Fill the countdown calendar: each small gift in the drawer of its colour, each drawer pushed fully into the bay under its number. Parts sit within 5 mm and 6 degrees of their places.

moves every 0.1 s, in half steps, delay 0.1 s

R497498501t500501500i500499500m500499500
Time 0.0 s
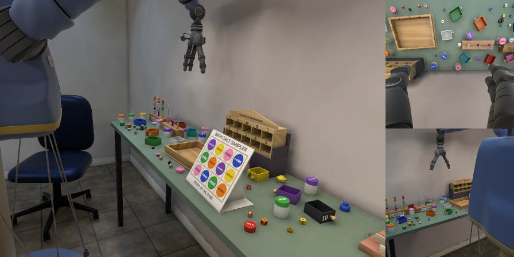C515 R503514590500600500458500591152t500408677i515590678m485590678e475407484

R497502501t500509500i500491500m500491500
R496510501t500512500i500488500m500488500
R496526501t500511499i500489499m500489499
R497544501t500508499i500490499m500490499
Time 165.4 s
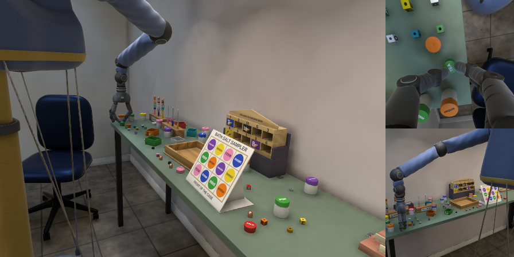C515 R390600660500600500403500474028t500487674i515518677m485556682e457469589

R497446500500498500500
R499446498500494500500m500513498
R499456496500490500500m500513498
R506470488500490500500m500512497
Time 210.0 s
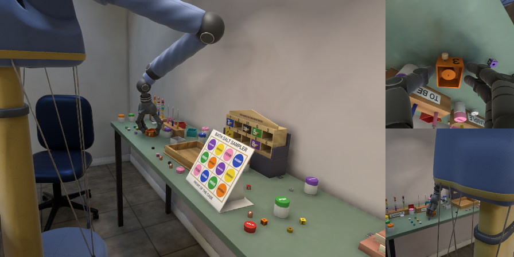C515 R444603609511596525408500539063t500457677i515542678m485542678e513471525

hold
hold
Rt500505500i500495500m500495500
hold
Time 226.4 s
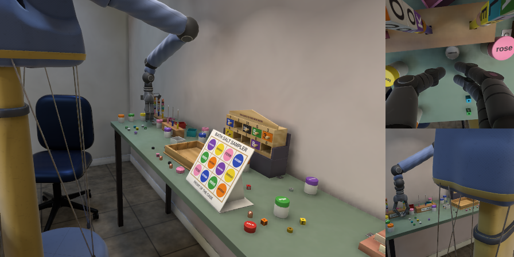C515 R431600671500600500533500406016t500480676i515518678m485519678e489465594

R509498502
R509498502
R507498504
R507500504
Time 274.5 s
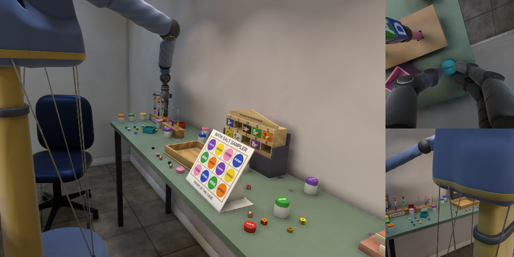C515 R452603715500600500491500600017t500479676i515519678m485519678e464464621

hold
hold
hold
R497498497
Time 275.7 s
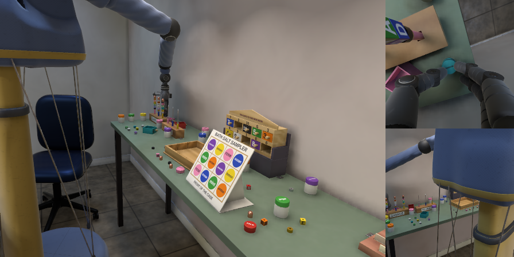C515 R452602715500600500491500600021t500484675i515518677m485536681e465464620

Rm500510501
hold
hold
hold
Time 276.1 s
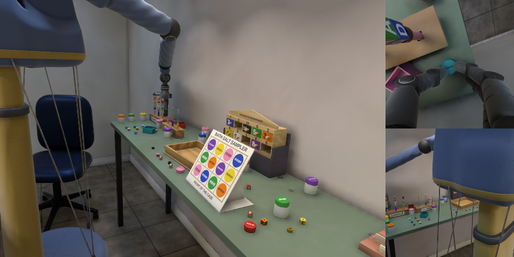C515 R452602715500600500491500600026t500484675i515518677m485546682e465464620

R498492499
R498482499
R501464496
R503446487
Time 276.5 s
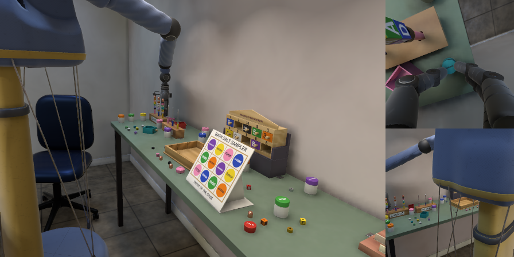C515 R452600715500600500492500600026t500484675i515518677m485546682e467462619

R506426477
R511408468e547442474
R518396456e555432465
R522388445e561430454
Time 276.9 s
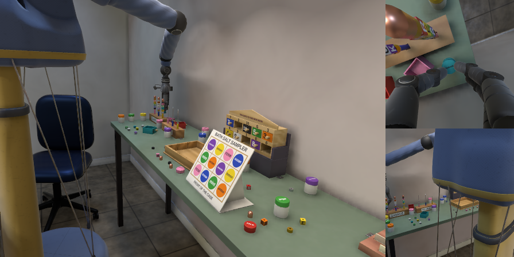C515 R455581709500600501491499600026t500484675i515518677m485547682e478449612

R520390434e564436441
R517396426497498500500e559438437
R509406414497488500500e556436435
R501418405497474500500e553434432
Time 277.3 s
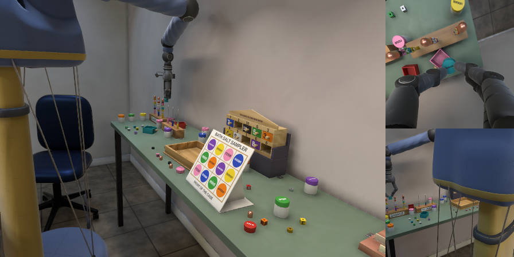C515 R459561696501600501490499599026t500484675i515518677m485547682e493434597

R493436398497458500500
R484456396496446502500e533422444
R478480397496442502500e528434448
R474498399497442500500e525466451
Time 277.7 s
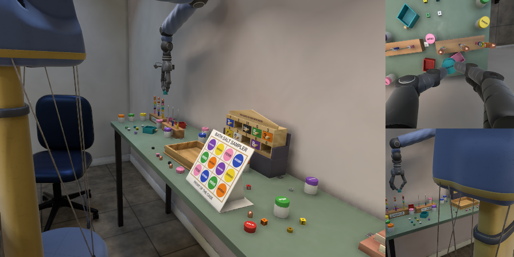C515 R457549672501600501454499589026t500484675i515518677m485547682e501419583

R469526402497440500500e528516448
R468544407497438500500e527536452
R466564412497438500500e519544464
R466566425499440502500e511532480
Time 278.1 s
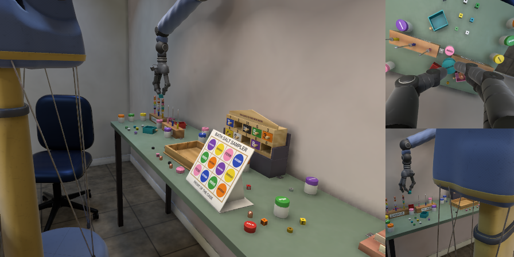C515 R452556654501600501423500564026t500484675i515518677m485547682e506423573

R462580430497440500500e507542488
R462578435500440500500
R464586434500444500500e506552492
R469580441500452500500e501546493
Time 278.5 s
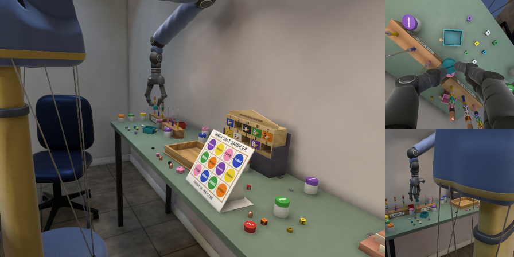C515 R443576637501600500402500520026t500484675i515518677m485547682e507432572

R472572449500466500500
R478558461500482500500
R485546475
R492526491500498500500
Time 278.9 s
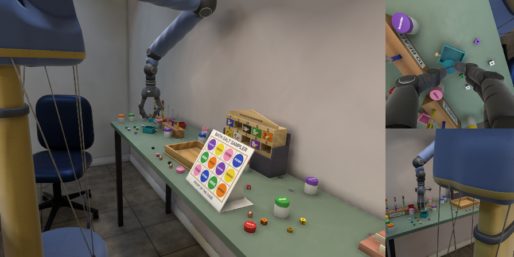C515 R439589628500600500400500504026t500484675i515518677m485547682e507441571

R495510496
hold
hold
R497498500
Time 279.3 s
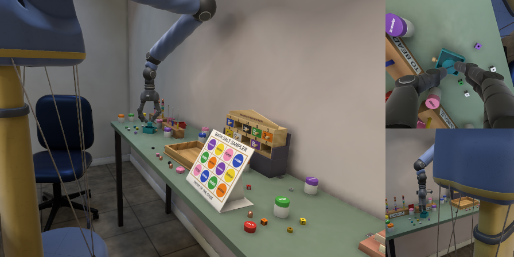C515 R439591628500600500400500503026t500484675i515518677m485547682e507443571

hold
R496506502
R496514502
R496520502
R497524500e499516502
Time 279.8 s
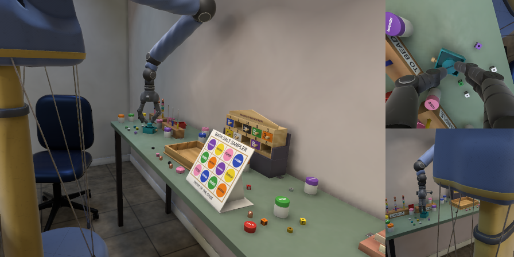C515 R439594628500600500400500503026t500484675i515518677m485547682e506445571

R497524500
R497520500
R497514500
R498510499
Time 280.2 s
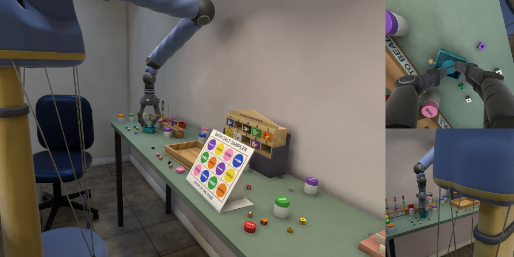C515 R439598628500600500400500503026t500484675i515518677m485547682e506448572

hold
hold
R497498500
hold
Rt500496502i500502501m500487496
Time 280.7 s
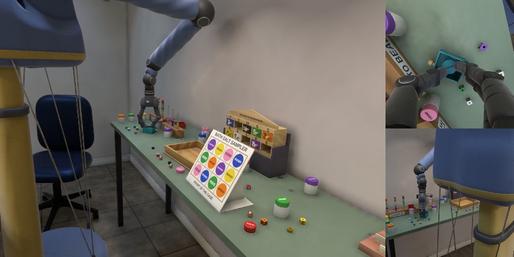C515 R439600628500600500400500503026t500484675i515518677m485547682e506449572

R497496500m500479496
R494494501m500480497
R494484501m500485498
R497476500t500503499i500498500m500499499
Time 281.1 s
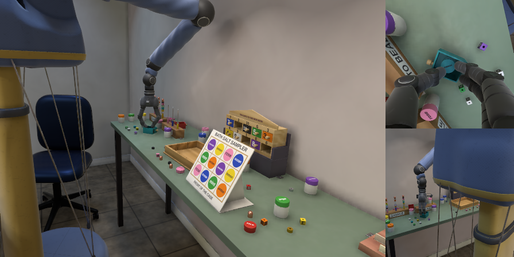C515 R438598628500600500400500503019t500480677i515519678m485525678e506448572

R498478499500496500500t500499500i500501500m500494500
R497484497502490501500
R500490497504476501500m500495500
R501494496507462501500e516518456
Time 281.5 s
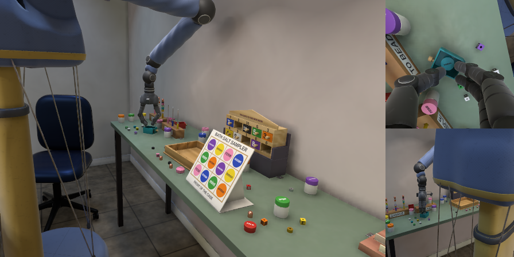C515 R438595628500600501400500498018t500480677i515519678m485521678e507446570

R502498494509446502500
R505500491510436503500
R507496495512430505500
R504496495512428507500e521514430
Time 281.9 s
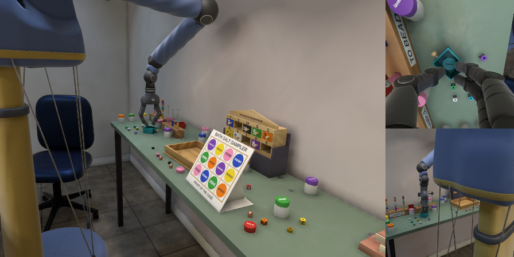C515 R440595627495600508412500452018t500479677i515520678m485520678e510446561

R504498495511428509500
R506500492510430510500
R505496497508436509500
R503496497506446508500e508504468
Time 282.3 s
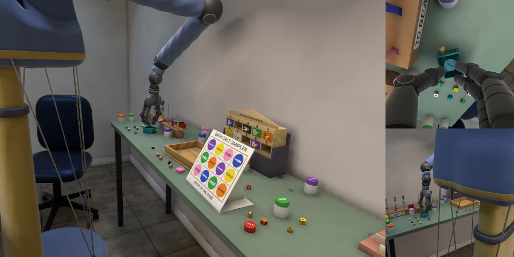C515 R441595626484598510447500415018t500479677i515520678m485520678e513447552

R503496497505462507500e504516470
R503498497502478504500e504518473
R501498498500490503500
hold
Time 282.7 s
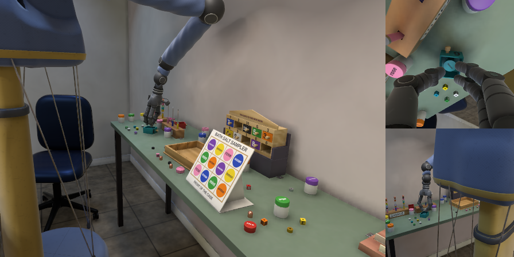C515 R442595625479597508464500407018t500479677i515520678m485520678e514449547

R497498500
hold
Rt500496500i500504500m500504500
R498498499500502500500t500487500i500512500m500512500
R500500497501504498500t500480500i500520500m500520500
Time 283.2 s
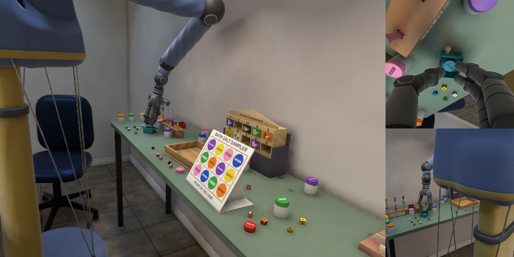C515 R442595625478597508465500406023t500477677i515522678m485522678e514449547

R500502497501506498500t500482500i500518500m500518500
R501500498498506499500
R501500498498506499500
R500500500500506500500
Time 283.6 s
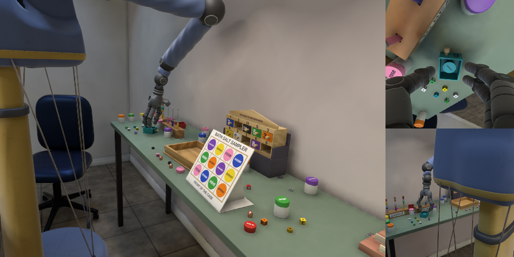C515 R443595625480597509461500408061t500457677i515541678m485541678e514450546

R498506499
R498512499
R497524500
R497530500
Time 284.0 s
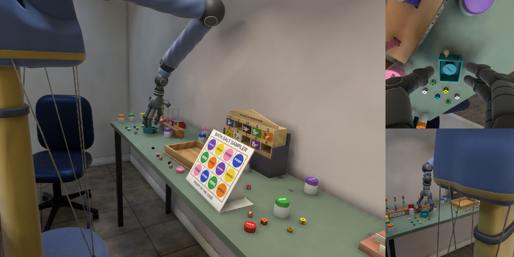C515 R443598624479597509459500409063t500457677i515542678m485542678e514453545

R498528499
R498518499
hold
R497500500
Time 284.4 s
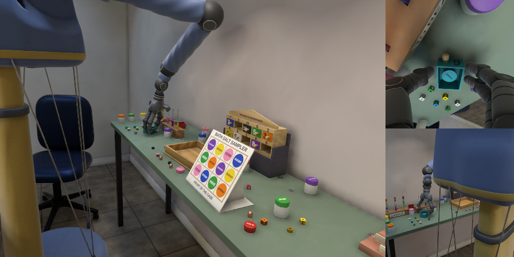C515 R443603624479597509459500409063t500457677i515542678m485542678e513456546

hold
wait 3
R499498502
hold
hold
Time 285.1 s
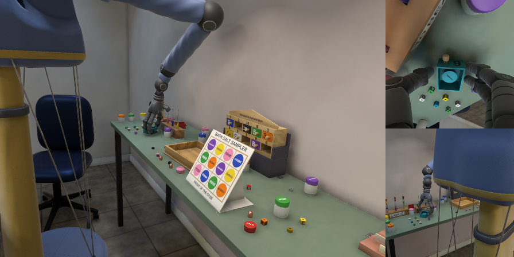C515 R443603625479597509459500409063t500457677i515542678m485542678e513456546

R497496500
hold
Rt500504500i500496500m500496500
Rt500505500i500495500m500495500
Rt500505500i500495500m500495500
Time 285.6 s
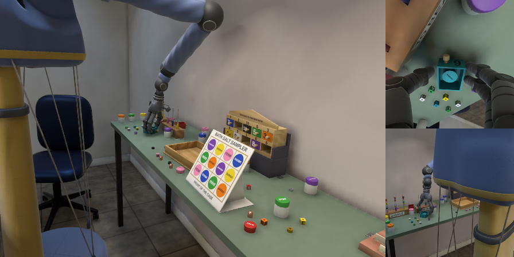C515 R443603625479597509459500409057t500459677i515539678m485539678e513456546

Rt500505500i500495500m500495500
Rt500506500i500495500m500495500
Rt500502500i500495500m500495500
Rt500504499i500498499m500497499
Rt500509497i500494498m500494498
Rt500515496i500490498m500490498
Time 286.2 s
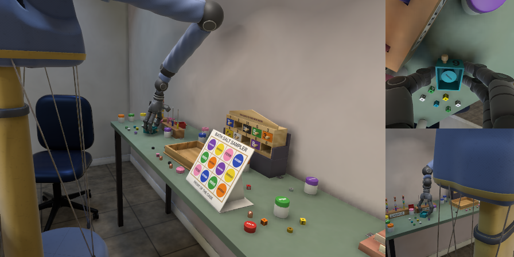C515 R443603625479597509459500409049t500463677i515535678m485535678e513456546

Ri500490498m500489498
Rt500514497i500489498
Rm500489497
hold
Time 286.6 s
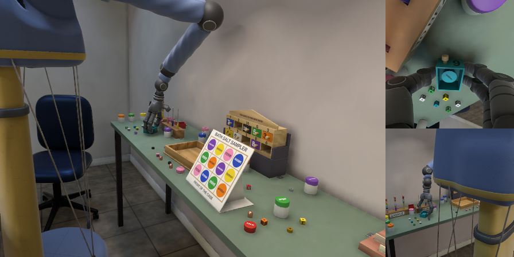C515 R443603625479597509459500409048t500464676i515535678m485535678e513456546

hold
R497490500
R498482496
R500470490
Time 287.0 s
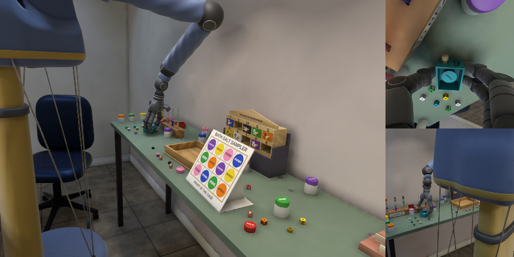C515 R443601624480597509459500409048t500464677i515535678m485535678e514455545

R504458480
R511448465501502498500e514464455
R515446450501506498500e518460434
R519448438502510501500e517466413
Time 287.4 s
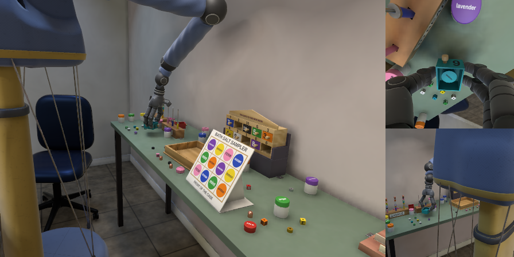C515 R446592617481598511457501410048t500464677i515535678m485535678e516448536

R521452430502514501500e516468399
R531458424502518501500e510472387
R538466422500524500500e505476380
R547476414499534502500e498480367
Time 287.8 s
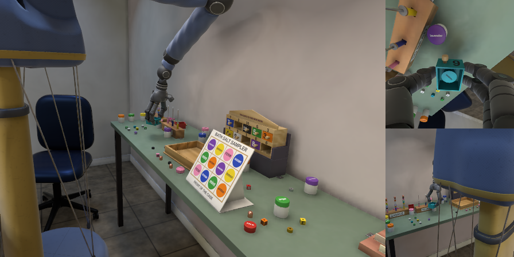C515 R454583600482597515443502418048t500464677i515535678m485535678e519441513

R554482409499542502500
R559486406500546500500
R562488406500546500500
R562492406500548500500e464488354
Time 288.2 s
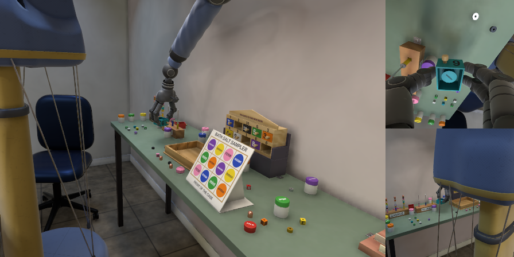C515 R467580579487597520419501442048t500464677i515535678m485535678e515439481

R564494410500548500500e459486368
R565496411498548499500e453494368
R565498411498548499500e442510369
R565500411500548500500
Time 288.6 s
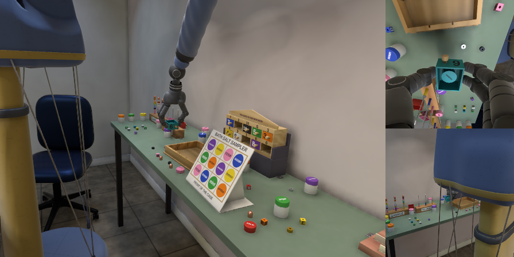C515 R482580560495597523403501475048t500464677i515535678m485535678e505438453

R566500410500548500500
R568502411500548500500
R567502412500548500500
R568500414501548498500
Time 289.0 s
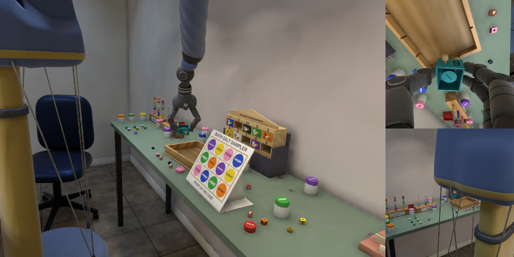C515 R498581541503597524401501510048t500464677i515535678m485535678e492437432

R567500415500548497500
R568502414498548499500
R570500415500548500500
R571500416500548500500
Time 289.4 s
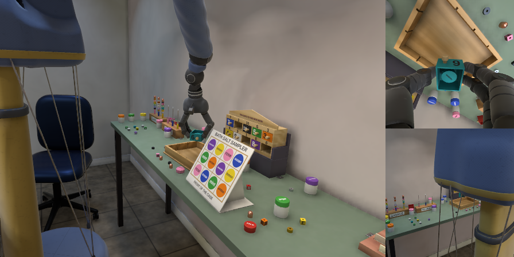C515 R513582522511597521410500544048t500464677i515535678m485535678e482434419

R570500415498548499500
R573498417500548497500e466496469
R573496420500548497500e469502472
R576496420498546499500
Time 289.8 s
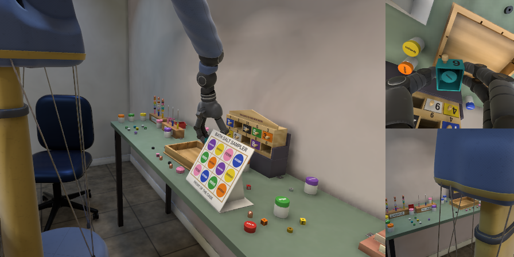C515 R527582506518597517428501570048t500464677i515535678m485535678e475434412

R579496423500540500500
R582494428500532500500
R580490437498526499500
R579488451498516499500
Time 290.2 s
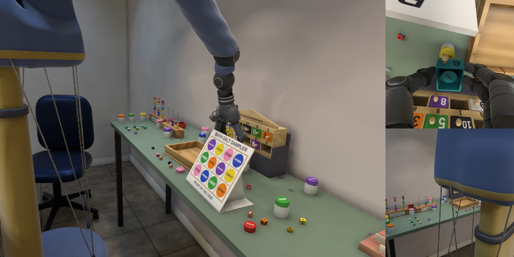C515 R547581489521597512449500586048t500464677i515535678m485535678e473433410

R572490463500510500500
R562490478
R549492491
R533494501
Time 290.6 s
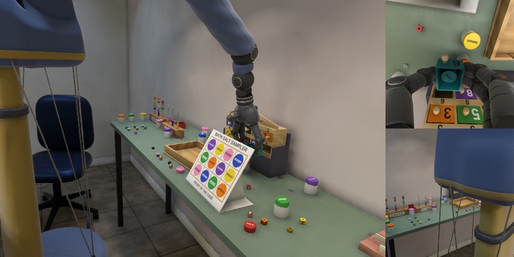C515 R559580485521597512452500588048t500464677i515535678m485535678e476433413

R519494505500500500500
R507496504
hold
R497496500
